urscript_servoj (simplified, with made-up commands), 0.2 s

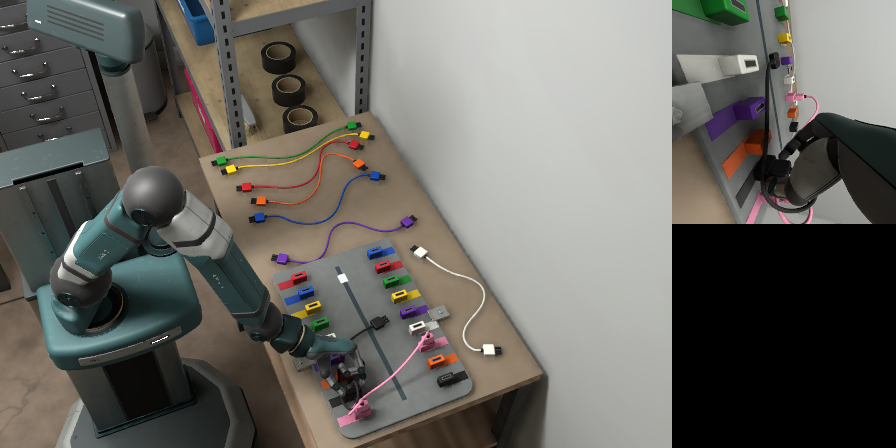R joints -56 30 130 -36 -51, 371 436 44, 64 12 -76, -9 99 8, 15, tips 15 26 123, 15 69 125, 7 44 69. Torso joints 563. Base. Camera 1056 129 1434, -60 24 -76, 38 93 0
servoj([-0.9824, 0.5192, 2.2663, -0.6255, -0.8959])
rq_move(215)
set_thumb([0.015, 0.026, 0.123])
set_index([0.015, 0.069, 0.125])
set_middle([0.007, 0.044, 0.069])
set_torso([0.563])
set_base([0.000, 0.000, 0.0000])

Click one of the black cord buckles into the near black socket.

servoj([-0.9874, 0.4964, 2.2759, -0.6115, -0.8959])
rq_move(180)
set_thumb([0.016, 0.017, 0.124])
set_index([0.015, 0.076, 0.125])
set_middle([0.006, 0.043, 0.074])
